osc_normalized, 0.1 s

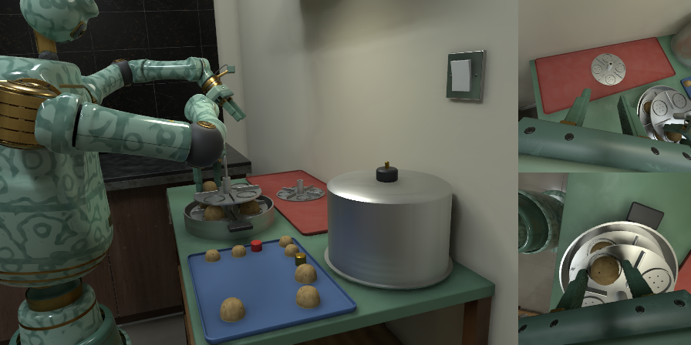R 417 84 104, 0 0 -100, 86 51 0, 55. L 569 297 268, 57 -31 -76, -48 -88 0, 44. Base. Camera 279 -996 399, 25 94 -24, 96 -27 -6

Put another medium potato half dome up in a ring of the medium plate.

[-0.004, -0.006, 0.064, 0.000, 0.000, 0.000, -0.01, 0.000, 0.000, 0.000, 0.000, 0.000, 0.000, 0.21, 0.000, 0.000, 0.000]
